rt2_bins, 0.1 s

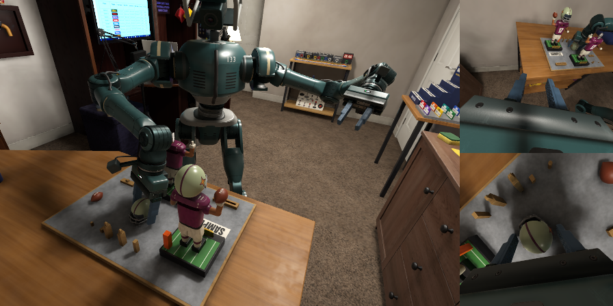R 607 -231 836, 14 -22 -97, -84 -54 0, 78. L 534 347 1062, 51 -67 -54, -79 -61 -1, 40. Base. Camera 1091 -107 1306, -84 17 -51, 15 99 7

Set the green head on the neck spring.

0 128 128 128 128 128 128 166 128 128 128 128 128 128 163 128 128 128
